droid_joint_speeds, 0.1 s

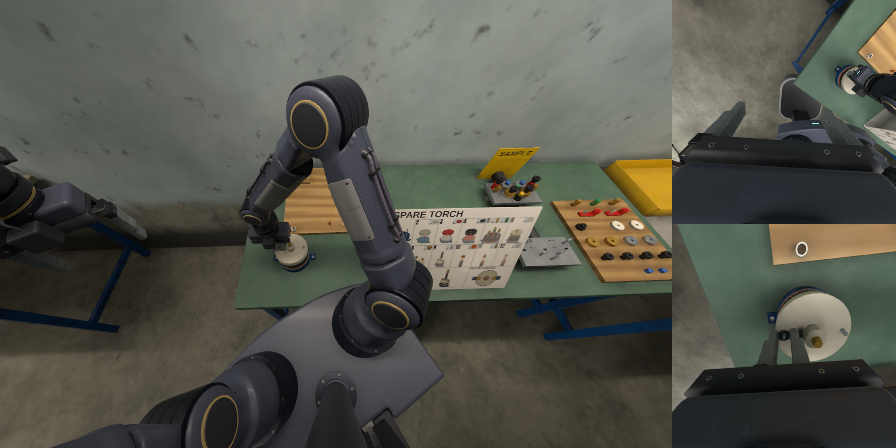R joints -26 47 -2 110 -29 36 80, 398 -37 95, 0 0 -100, -50 -87 0, 17. L joints -14 4 1 92 -19 89 16, 384 227 409, 0 0 -100, 0 -100 0, 110. Torso joints 587. Base. Head -32 59. Camera 30 -34 765, 44 -27 -86, -52 -85 0

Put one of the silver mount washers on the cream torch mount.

[0.00, 0.00, 0.00, 0.00, 0.00, 0.00, 0.00, 0.71, 0.00, 0.00, 0.00, 0.00, 0.00, 0.00, 0.00, 0.00, 0.000, 0.000, 0.000, 0.00, 0.00, 0.00]
